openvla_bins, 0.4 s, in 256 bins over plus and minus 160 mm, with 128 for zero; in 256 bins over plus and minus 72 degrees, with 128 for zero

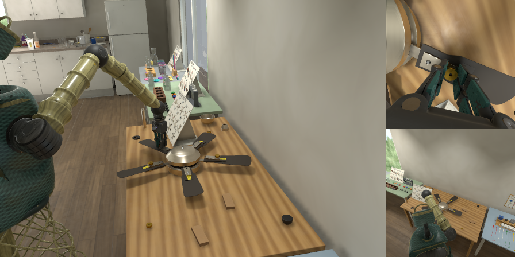R -195 92 2008, 4 92 39, -81 -20 55, 23. Base. Camera 1708, -4 -92 -39

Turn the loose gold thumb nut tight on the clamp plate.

128 128 128 127 117 124 88 128 128 128
